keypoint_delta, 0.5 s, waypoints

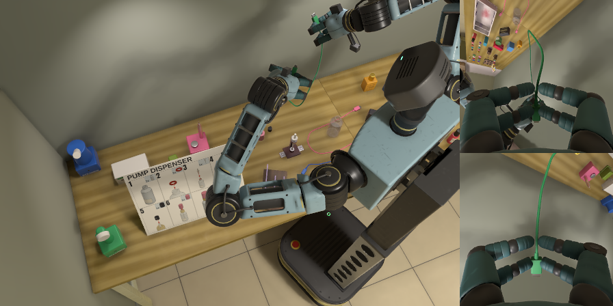R 232 908 886, -50 71 50, -71 0 -70, 4, tips 19 -10 109, 19 10 109, -19 13 110, -19 -13 110. L 145 905 697, 38 63 68, -87 0 49, 3, tips 19 10 109, 19 -10 109, -19 -11 109, -19 11 109. Base. Camera 1472, -3 89 46, 100 3 0

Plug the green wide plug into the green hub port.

R498500500498501498504501504t500500500i500500500m500476474r500524474 L498500500505501499497501503t500499500i500501500m500522476r500478475 B512514517
